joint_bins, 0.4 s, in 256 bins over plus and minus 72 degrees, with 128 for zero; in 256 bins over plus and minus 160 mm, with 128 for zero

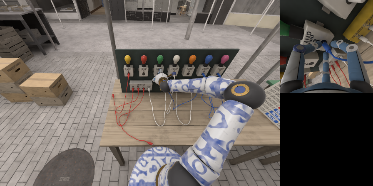R joints 50 48 67 115 34 -40 114, 704 -1 262, 91 0 -41, -41 2 -91, 30, tips 0 -23 146, 21 10 146, -21 10 146. Torso joints 569. Base. Head 0 46. Camera 21 151 775, 70 0 -72, 0 -100 0

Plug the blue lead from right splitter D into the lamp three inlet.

128 132 128 130 119 121 132 61 128 127 129 128 128 128 128 128 128 128 128 128 128 128 128
